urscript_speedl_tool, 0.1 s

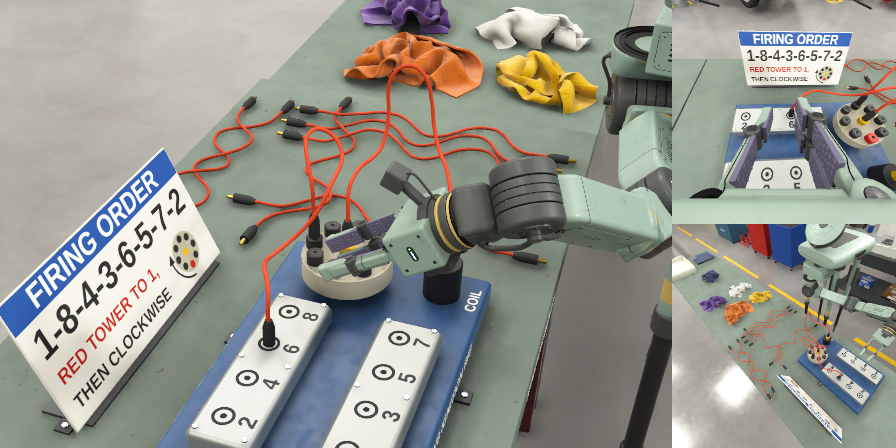R 7 644 864, -75 56 34, 39 -3 92, 28. Base. Camera 911, 0 57 82, 100 0 0

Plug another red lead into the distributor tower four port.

speedl(in_tool([0.207, 0.175, -0.056, -0.06, -0.43, -0.05]), a=5)
rq_move(195)
set_base([0.000, 0.000, 0.00])
